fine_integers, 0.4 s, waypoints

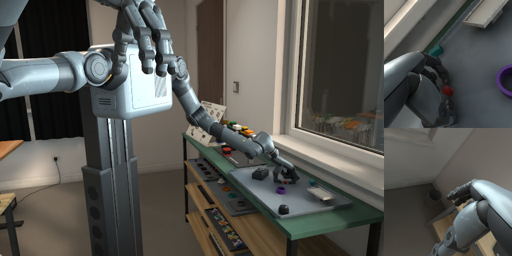R 456 -441 521, 0 0 -100, 98 -18 0, 96, tips 17 -13 122, 29 106 123, 6 107 125, -18 107 121. L 520 421 3, 0 0 -100, -88 -48 0, 14, tips 17 -26 107, 26 -67 109, 6 -44 75, -13 -40 66. Base. Camera 738 -767 515, -49 84 -21, 87 50 -2
45603,-44053,52081,-24116,-20134,-76,9600,1691,-1275,12193,2906,10599,12349,560,10701,12461,-1797,10680,12108,51987,42142,310,-27011,16029,66,1354,1706,-2553,10743,2580,-6708,10903,560,-4407,7475,-1311,-4023,6649,0,0,0

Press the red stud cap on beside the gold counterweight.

45600,-44079,52071,-24029,-20266,-114,9600,1682,-1267,12195,2905,10593,12350,560,10697,12462,-1797,10676,12109,52028,42099,190,-27004,16015,36,1023,1706,-2911,10761,2528,-6375,10902,560,-4380,7443,-1330,-4039,6595,-1,1,0
